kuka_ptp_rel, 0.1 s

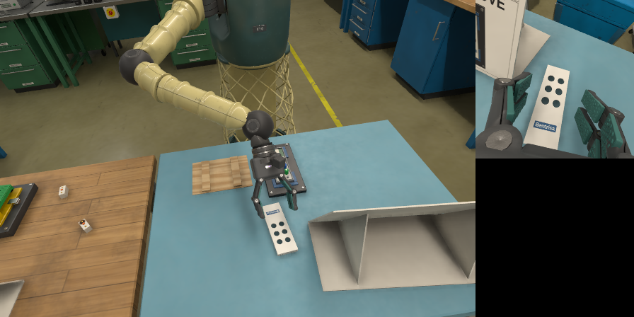R joints 82 34 87 84 -134 -54 -119, 1009 -124 70, 70 5 -72, 8 -100 0, 78. Torso joints 685. Base. Camera 1464 -233 713, -72 4 -69, 14 99 -10

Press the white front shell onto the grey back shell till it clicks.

; hold
